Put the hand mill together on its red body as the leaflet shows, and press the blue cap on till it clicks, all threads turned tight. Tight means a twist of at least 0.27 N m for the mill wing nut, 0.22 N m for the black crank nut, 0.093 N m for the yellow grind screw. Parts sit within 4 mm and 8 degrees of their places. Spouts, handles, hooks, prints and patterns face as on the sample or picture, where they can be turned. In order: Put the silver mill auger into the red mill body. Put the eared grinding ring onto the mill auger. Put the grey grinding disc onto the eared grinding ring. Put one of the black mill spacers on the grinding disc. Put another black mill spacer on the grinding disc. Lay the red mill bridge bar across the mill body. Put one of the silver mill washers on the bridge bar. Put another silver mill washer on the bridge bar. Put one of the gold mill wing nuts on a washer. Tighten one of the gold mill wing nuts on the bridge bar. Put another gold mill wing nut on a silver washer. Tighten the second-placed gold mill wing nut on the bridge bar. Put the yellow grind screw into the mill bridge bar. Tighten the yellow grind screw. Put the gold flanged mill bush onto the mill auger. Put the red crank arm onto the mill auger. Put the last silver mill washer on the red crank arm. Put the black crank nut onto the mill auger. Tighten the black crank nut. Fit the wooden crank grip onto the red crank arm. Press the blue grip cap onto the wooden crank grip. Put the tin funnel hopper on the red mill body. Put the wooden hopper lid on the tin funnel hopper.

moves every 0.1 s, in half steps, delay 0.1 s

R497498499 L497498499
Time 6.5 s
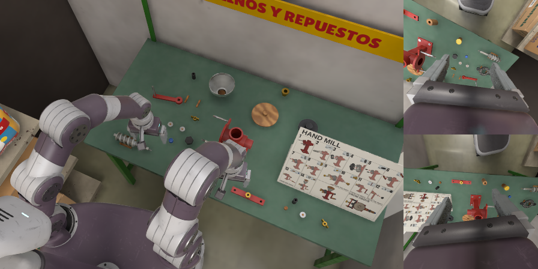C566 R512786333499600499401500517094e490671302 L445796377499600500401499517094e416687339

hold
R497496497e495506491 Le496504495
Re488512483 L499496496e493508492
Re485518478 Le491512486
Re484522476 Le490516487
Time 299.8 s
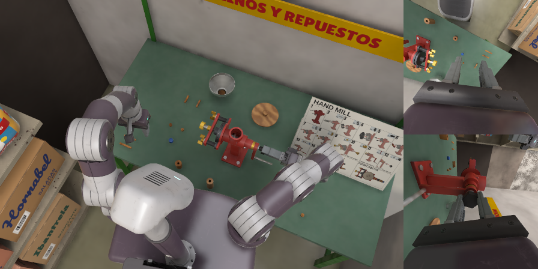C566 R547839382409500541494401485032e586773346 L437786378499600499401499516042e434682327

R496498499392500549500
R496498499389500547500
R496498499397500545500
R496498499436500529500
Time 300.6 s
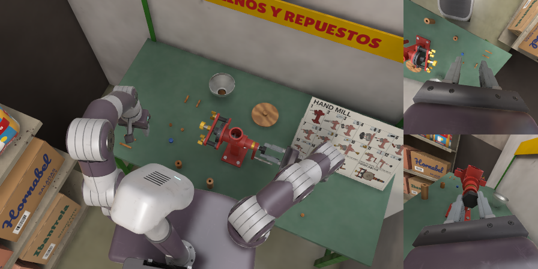C566 R547839382409500541535449578032e587772347 L437786378499600499401499516042e434682327

R496498499587500462500
R497498499605500455500
R497498499605500455500
R499498498605500455500
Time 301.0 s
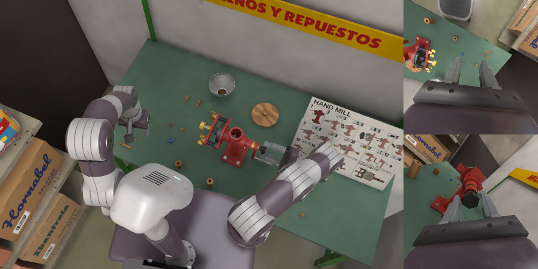C566 R547839382409500541520412544046e587773346 L437786378499600499401499516042e434682327

R499498498605500453500
R499498498605500453500
R497498497603500453500
R497498497603500455500
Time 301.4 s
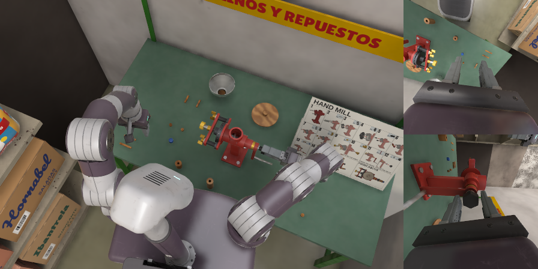C566 R547839382409500541487405471046e586773346 L437786378499600499401499516042e434682327

R499498498605498455500
R499498498605498453500
R497496499605500453500
R497498499605500455500
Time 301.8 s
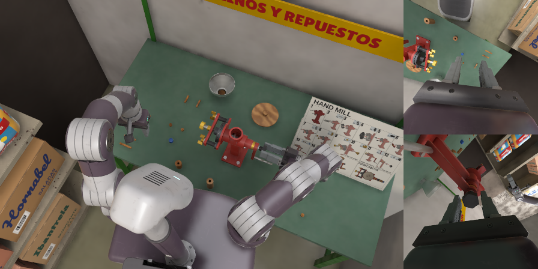C566 R547839382409500541463460416046e585773345 L437786378499600499401499516042e434682327

R497498499605500455500
R499498498605500455500
R499498498605500455500
R499498498605500455500
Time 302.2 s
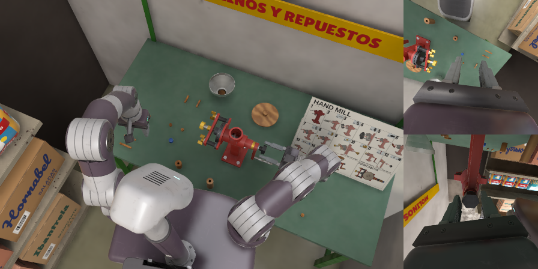C566 R547839382409500541462540417046e584774345 L437786378499600499401499516042e434682327

R497498499603500455500e497498499
R497498499603500455500
R497498497605500455500
R499498498605500455500
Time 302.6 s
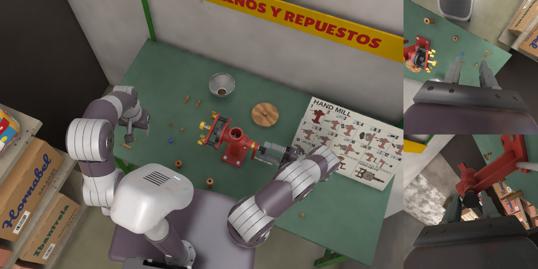C566 R547839382409500541486595470046e584774344 L437786378499600499401499516042e434683327

R499498498605500455500
R497498499605500455500
R497498499605500455500
R497498499603500455500
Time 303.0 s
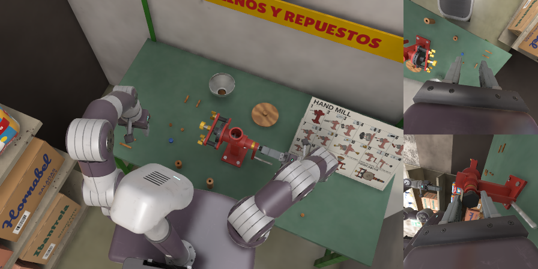C566 R547839382409500541519588544046e582775343 L437786378499600499401499516042e434683327

R499498496598500459460
R499496496563500474460
R499496498524500490468
hold
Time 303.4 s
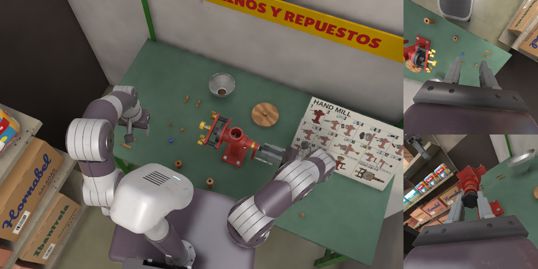C566 R547839382409500541538536585032e581776342 L437786378499600499401499516042e434683327

R499498498493500504500
R497498499458500519500
R497498499419500536500
R497498499399500544500
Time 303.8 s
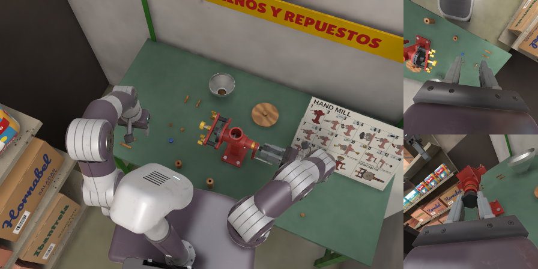C566 R547839382409499541536546581032e581775342 L437786378499600499401499516042e434683327

R497498499395500545500
R497498499393500546500
R497498499393500546500
R497498499393500546500
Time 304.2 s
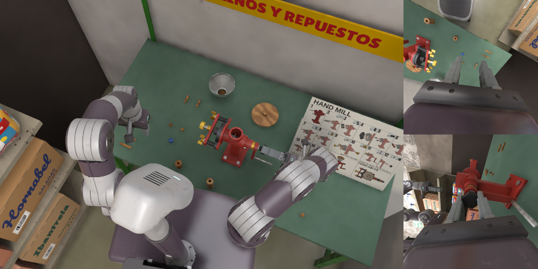C566 R547839382409499541510596524032e582775343 L437786378499600499401499516042e434683327

R497498499395500545500
R497498499395500545500
R497498499393500546500
R497498499393500546500
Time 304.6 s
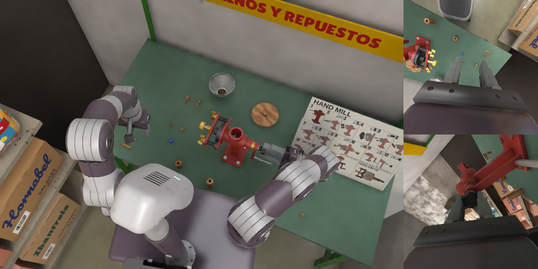C566 R547839382409499541477584451032e584774344 L437786378499600499401499516042e434683327

R497498499393500546500
R497498499395500545500
R497498499395500545500
R497498499393500546500
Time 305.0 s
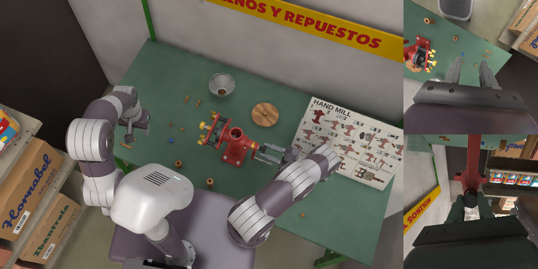C566 R547839382409500541459515410032e585773345 L437786378499600499401499516042e434683327

R497498499393500546500
R497498499393500546500
R497498499395500545500
R497498499395500547500
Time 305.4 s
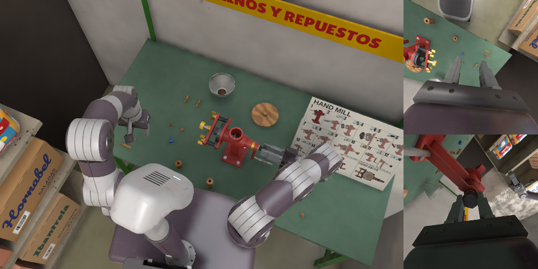C566 R547839382409500541469436430032e586773346 L437786378499600499401499516042e434683327

R497498499393500546500
R497498499393500546500
R497498499395500545500
R497498499395500545500
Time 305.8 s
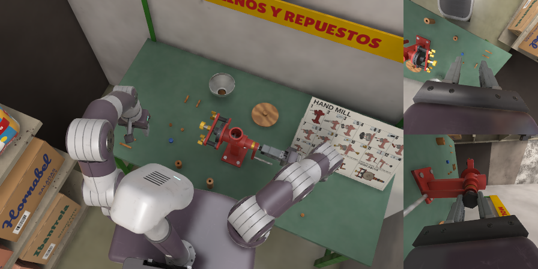C566 R547839382409500541499400497032e586773346 L437786378499600499401499516042e434683327

R497498497393500548500
R497498497393500546500
R497498499400500544500
R497498499437500528500
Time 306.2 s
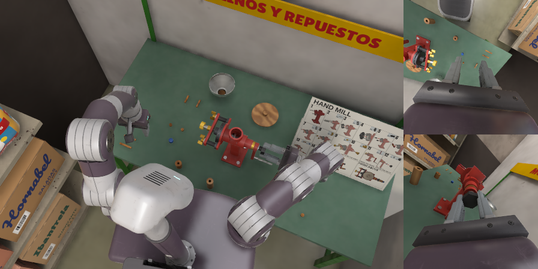C566 R547839382409500541530431566032e587773347 L437786378499600499401499516042e434683327

R497498499476500510500
hold
hold
R497498499545500482514
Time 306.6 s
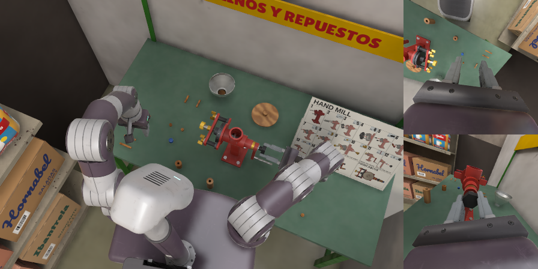C566 R547839382409500541537457582032e587773347 L437786378499600499401499516042e434683327

R497498499589500462500
R497498499608500451500
R497498499610500451500
R499496498611500453500
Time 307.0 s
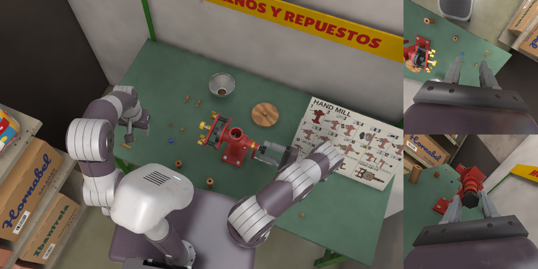C566 R547839382409500541523416549046e586773347 L437786378499600499401499516042e434683327

R499498496611500453500
R499498498610500451500
R497498499608500451500
R497498499608500451500
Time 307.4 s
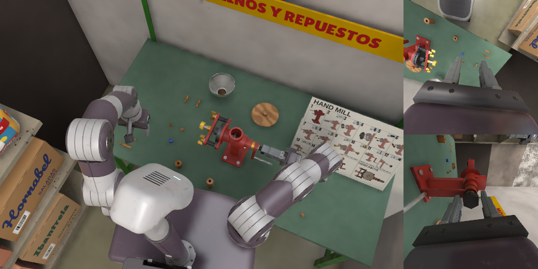C566 R547839382409499541488405472046e586773346 L437786378499600499401499516042e434683327

R497498499611500453500
R499498498611500453500
R499498496609500453500
R499496498608502451500e500496500
